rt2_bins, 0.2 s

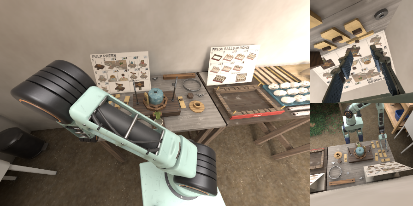R 505 350 78, 91 -6 -41, 12 99 12, 46. Base. Camera -5 121 669, 62 -12 -78, -19 -98 0

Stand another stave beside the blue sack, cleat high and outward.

0 128 132 118 110 130 144 170 128 128 128
